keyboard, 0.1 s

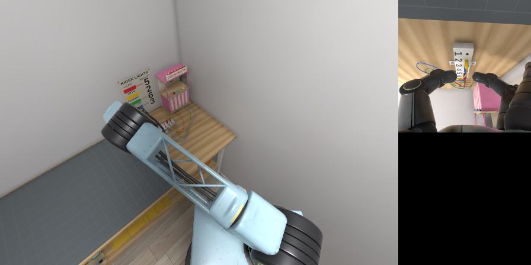R -301 887 724, 35 86 37, -68 -3 74, 30, tips 0 -28 158, 30 124 157, 0 26 160, -30 125 157. Camera 968, 0 80 60, 100 0 0

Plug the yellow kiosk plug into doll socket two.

> d12 r14 s3 k2 j2
